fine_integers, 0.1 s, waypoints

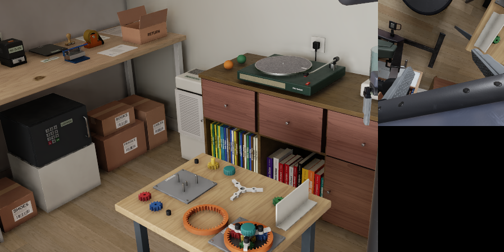R 396 17 1127, 0 0 -100, 0 100 0, 110. Base. Camera -761 389 1670, 90 10 -43, 8 -99 -7
39602,1721,112657,-3,31402,-5,11000,0,0,0

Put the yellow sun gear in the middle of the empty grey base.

39637,1708,112664,-1,31418,-8,11000,3005,78,952
